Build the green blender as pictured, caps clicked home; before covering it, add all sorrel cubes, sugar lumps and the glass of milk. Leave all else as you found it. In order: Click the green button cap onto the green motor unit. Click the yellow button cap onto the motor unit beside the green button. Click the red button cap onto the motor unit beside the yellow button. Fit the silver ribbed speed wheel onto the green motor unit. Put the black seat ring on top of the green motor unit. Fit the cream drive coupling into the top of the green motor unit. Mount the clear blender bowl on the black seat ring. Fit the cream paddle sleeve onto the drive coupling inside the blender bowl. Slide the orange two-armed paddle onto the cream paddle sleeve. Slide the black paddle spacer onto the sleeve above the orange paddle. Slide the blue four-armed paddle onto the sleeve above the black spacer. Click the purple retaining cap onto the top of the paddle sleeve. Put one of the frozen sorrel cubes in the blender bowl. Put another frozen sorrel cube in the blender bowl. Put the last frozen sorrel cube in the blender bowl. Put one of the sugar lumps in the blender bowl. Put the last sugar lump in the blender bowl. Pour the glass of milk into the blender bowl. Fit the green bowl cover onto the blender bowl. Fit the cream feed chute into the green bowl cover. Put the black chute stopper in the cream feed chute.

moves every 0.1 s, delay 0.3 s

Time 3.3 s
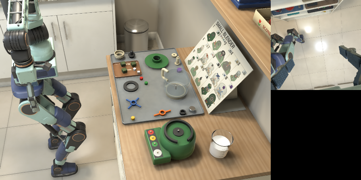C544 R398718459500600500526499403138e386626543

hold
B500499500
B501497499
B501493499
B502489498
B502485498
B503482497
B503479497
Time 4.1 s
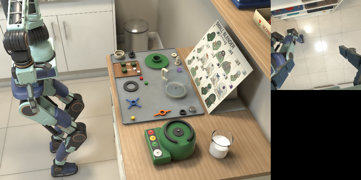C544 R398718457500600499526499403138e387626540

B504476496
B504474495
B505471495
B505469495
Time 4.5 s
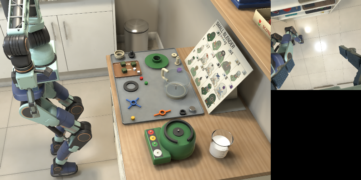C544 R401718449500600499525499403138e390626532

B505467495
B506465494
B506463494
B506463494
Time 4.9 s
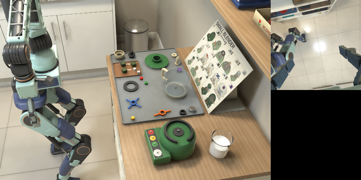C544 R404718436500600499523499403138e395626519

B506462494
B506461493
B506462493
B506462494
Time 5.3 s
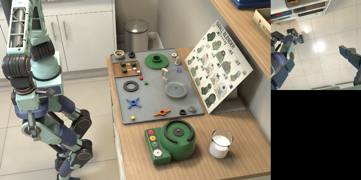C544 R409718421500600499521499402138e401626503

B506462494
B506463494
B506465494
B506465494
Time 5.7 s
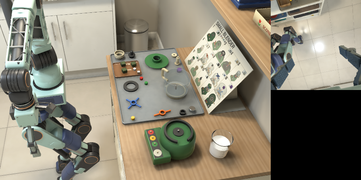C544 R413718404500600499519499402138e407626487

B505467494
B504470495
B504473496
B504475496
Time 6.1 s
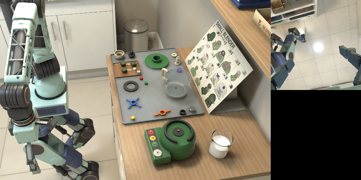C544 R416718389500600499518499402138e412626472

B504477496
B504480497
B503483497
B502487498
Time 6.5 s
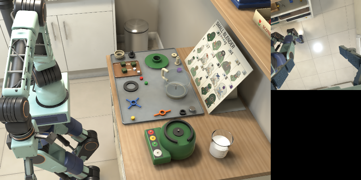C544 R419718377500600499516499401138e415626461

B501491498
B501494499
hold
hold
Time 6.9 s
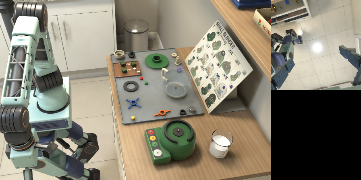C544 R420718370500600500516500401138e417626455

hold
hold
hold
R504497508500500500460
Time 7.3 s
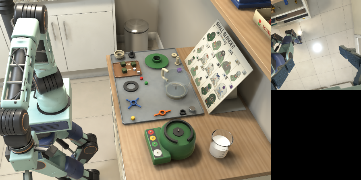C544 R420718370500600499515499401138e417626454

R510495518500500500460
R519499533500499500460
R526506546500498500460
R530511554500498500460
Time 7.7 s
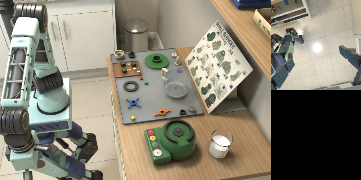C544 R422718372500600499515499401132e416624458

R529512555501498500460
R530513554501498500460
R531513556501498500461
R530512555501498500500
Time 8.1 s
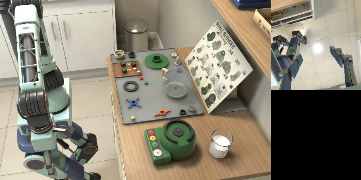C544 R433721392500600498518498402078e407622473

R530512554501498500500
R531513555501498499500
R531513556501498499500
R531512556502498500500
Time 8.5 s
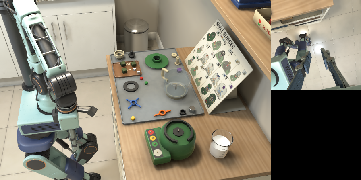C544 R446726416500600498521499402031e399622483

R531512555
R532513556502498499500
R532513556501498499500
R532513556501498499500
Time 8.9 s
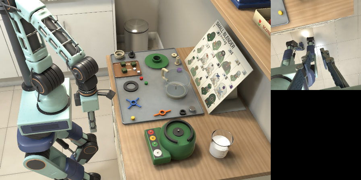C544 R460732440499600499524499403031e396622485

R532513556502498499500
R532513556502498499500
R533513557
R533513557502498500500
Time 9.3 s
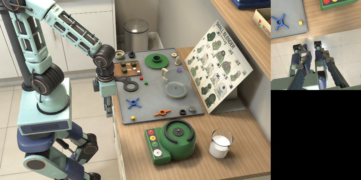C544 R473738465500600498527498404031e403621483

R532513556502498500500
R533514557501498499500
R533514557501498499500e550511497
R533514558
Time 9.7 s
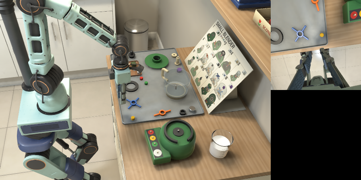C544 R487743489499600499529499404031e420622480

R533514556502498500500
R531513555
R531513553501498499500
R525512542
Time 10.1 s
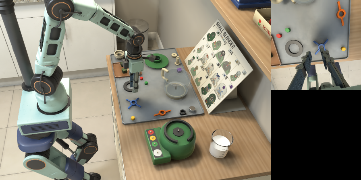C544 R500749513499600499532499405031e442629481

R518510530501499499500
R510508515
R504507504
R501504499
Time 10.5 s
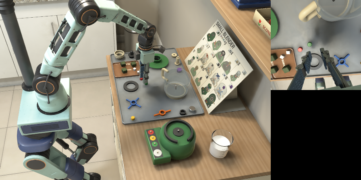C544 R512754534499600499534499406031e457637489

hold
hold
hold
R501506501
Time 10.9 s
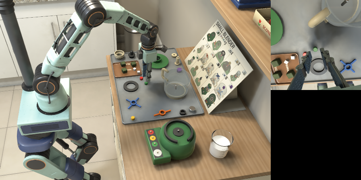C544 R513757536500600500535500406031e458638489

R501512502
R501516502
R500516501
R500513501
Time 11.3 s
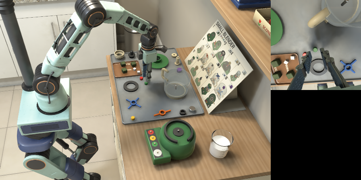C544 R514758536500600500535500406031e459639490

R500509500
hold
hold
R500499500500500500469
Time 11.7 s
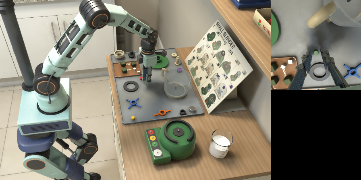C544 R514764537500600500535500406031e462642491

hold
hold
hold
hold
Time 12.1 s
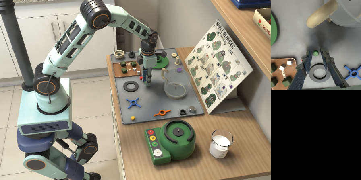C544 R514765537500600500534500406028e462642491

hold
hold
hold
R501493493
